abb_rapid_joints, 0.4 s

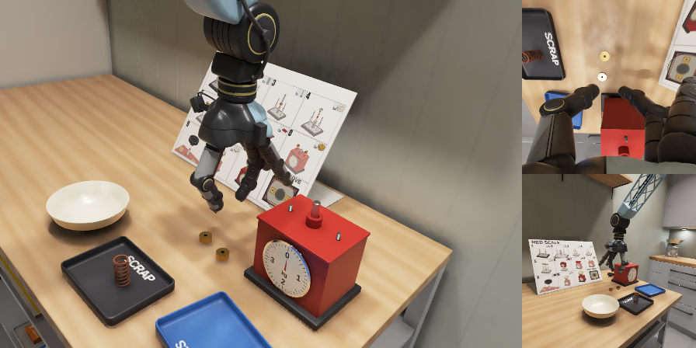R joints 31 36 4 102 -4 42 1, 648 -316 125, -1 0 -100, 90 -44 -1, 33, tips 0 -29 176, 30 121 161, 0 27 178, -30 116 165. Torso joints 517. Camera 72 -541 514, 84 25 -49, 34 -94 9
MoveAbsJ [31.3,36.2,4.2,101.8,-3.7,42.5,0.7], vmax, fine, tool0;
g_MoveTo 32.6;
Set_thumb [0.0,-29.0,175.9];
Set_index [30.3,120.7,160.6];
Set_middle [0.0,26.9,178.3];
Set_ring [-30.3,115.8,164.6];
Set_torso [516.7];

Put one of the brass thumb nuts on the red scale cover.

MoveAbsJ [27.0,40.6,3.3,104.4,-3.8,35.5,5.1], vmax, fine, tool0;
Set_thumb [0.0,-28.9,176.0];
Set_index [30.3,124.7,156.6];
Set_middle [0.0,27.3,178.7];
Set_ring [-30.3,122.9,159.0];
